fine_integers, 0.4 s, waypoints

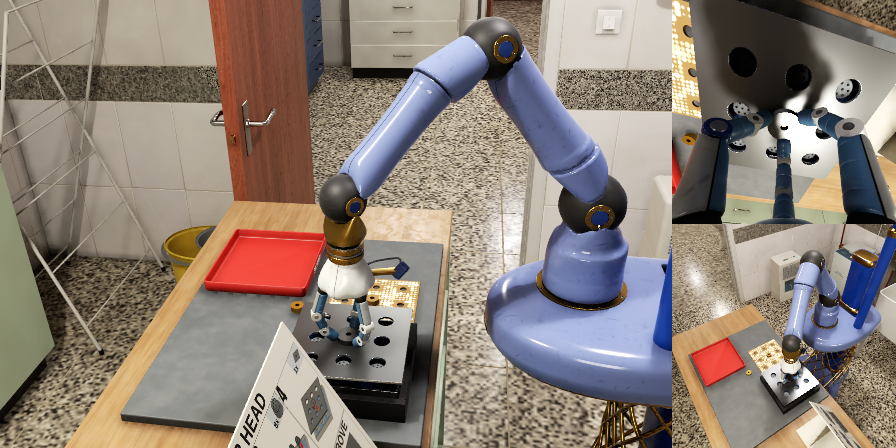R 463 199 108, 1 0 -100, 27 96 0, 34, tips 0 -24 146, 23 13 146, -21 12 146. Base. Camera 287 1148 841, 17 -86 -48, -98 -17 -5
46252,19866,10816,4350,31064,55,3359,0,-2407,14605,2261,1329,14589,-2100,1181,14644,0,0,0

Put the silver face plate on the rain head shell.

46347,19862,10492,4348,31051,69,1906,0,-1620,14322,1209,783,14191,-1056,582,14219,-5,-2,1
